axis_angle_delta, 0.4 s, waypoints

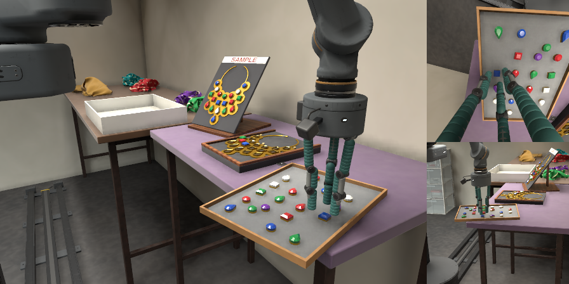R 524 -293 39, 0 1 -100, -86 51 1, 31. Camera 98 -652 325, 46 84 -30, 87 -49 -3

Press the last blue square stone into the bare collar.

position: 0.0 -0.1 -1.3; gripper: 3.1
